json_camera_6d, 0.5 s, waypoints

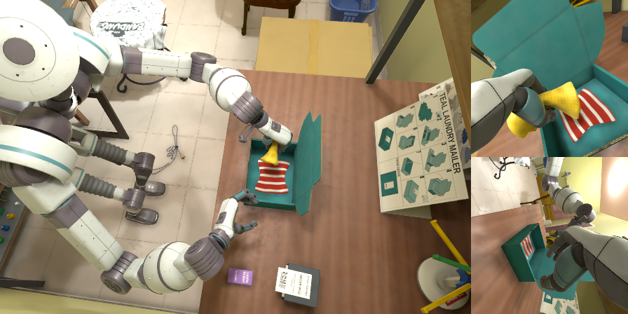R 53 186 937, 73 10 68, -9 -97 24, 50, tips 22 23 153, 30 93 155, 5 93 155. L 156 -31 1091, 4 43 90, -99 -14 10, 0, tips 21 -42 153, 30 -62 154, 6 -63 154. Base. Camera 1881, -3 -42 -91
{"right": {"position": [0.053, 0.186, 0.937], "rotation": [-0.680, 0.238, 0.694, -0.090, -0.966, 0.243], "gripper": 0.050, "thumb": [0.022, 0.023, 0.153], "index": [0.030, 0.093, 0.155], "middle": [0.005, 0.093, 0.155]}, "left": {"position": [0.156, -0.031, 1.091], "rotation": [-0.167, 0.894, -0.415, -0.985, -0.135, 0.105], "gripper": 0.000, "thumb": [0.021, -0.042, 0.153], "index": [0.030, -0.062, 0.154], "middle": [0.006, -0.063, 0.154]}, "base": [0.000, 0.000, 0.000]}

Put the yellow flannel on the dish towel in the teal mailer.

{"right": {"position": [0.053, 0.185, 0.937], "rotation": [-0.679, 0.238, 0.694, -0.091, -0.966, 0.242], "gripper": 0.050, "thumb": [0.022, 0.023, 0.153], "index": [0.030, 0.093, 0.155], "middle": [0.006, 0.094, 0.155]}, "left": {"position": [0.152, 0.028, 1.064], "rotation": [-0.133, 0.898, -0.419, -0.990, -0.100, 0.099], "gripper": 0.000, "thumb": [0.021, -0.043, 0.153], "index": [0.029, -0.062, 0.155], "middle": [0.006, -0.063, 0.154]}, "base": [0.000, 0.000, 0.000]}
